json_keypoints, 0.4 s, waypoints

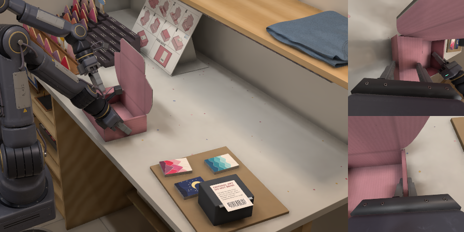R 450 -107 28, 65 -5 -76, -7 -100 0, 9. L 462 120 73, 13 -58 -80, -18 -81 56, 58. Base. Camera -262 -1525 1043, 46 72 -52, 85 -53 2
{"right": {"points": [372.4, -101.6, 119.4, 451.3, -92.8, 28.3, 449.2, -121.6, 28.2]}, "left": {"points": [445.7, 189.8, 169.4, 454.9, 88.5, 94.8, 468.6, 151.6, 51.3]}, "base": [0.0, 0.0, 0.000]}

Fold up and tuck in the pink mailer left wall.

{"right": {"points": [373.7, -101.6, 117.4, 451.1, -97.0, 25.3, 449.6, -117.3, 25.3]}, "left": {"points": [445.8, 190.6, 167.7, 454.9, 89.4, 93.0, 468.7, 152.5, 49.6]}}
